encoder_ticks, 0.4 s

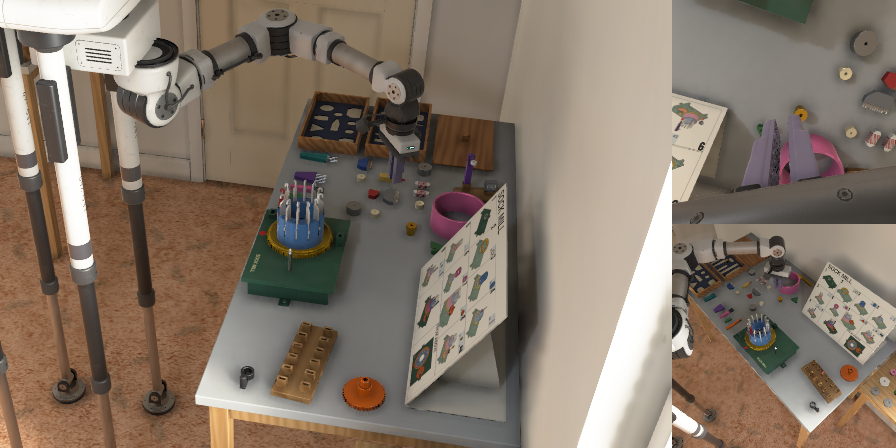R joints -59 98 91 96 83 89 -67, 765 104 192, 0 0 -100, -51 86 0, 10. Torso joints 673. Base. Camera 841 -1561 1272, -10 80 -59, 99 16 5
1374,3158,3079,3137,2991,3057,1284,10,673,0,0,2048

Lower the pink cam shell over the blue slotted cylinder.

1387,3145,3084,3093,3003,3056,1457,14,673,0,0,2048
